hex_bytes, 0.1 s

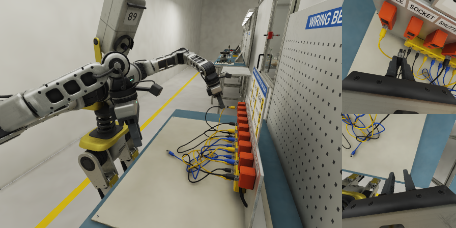R -92 268 464, 19 98 2, 13 -1 -99, 24. L 271 338 943, 42 91 -4, -10 0 -99, 14. Base. Camera 530, 0 38 92, 100 0 0

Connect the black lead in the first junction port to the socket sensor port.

800800800800800800C7C85481087C7B2810896FF5800800800
